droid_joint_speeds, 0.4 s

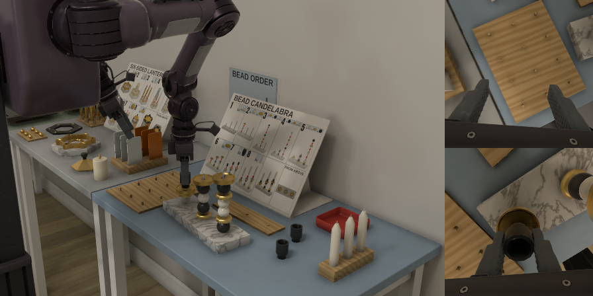R joints 94 -3 -134 86 -46 8 -146, 426 9 109, -1 -1 -100, -56 -83 1, 31. L joints 76 84 -107 130 -38 -23 90, 392 247 198, 38 -23 -90, -51 -86 0, 70. Torso joints 919. Base. Camera -393 -1138 709, 60 72 -34, 77 -64 0

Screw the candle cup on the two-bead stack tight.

[-0.24, 0.21, 0.35, -0.06, -0.33, -0.22, 1.41, 0.81, 0.00, 0.00, 0.00, 0.00, 0.00, 0.00, 0.00, 0.36, 0.000, 0.000, 0.000, 0.000]
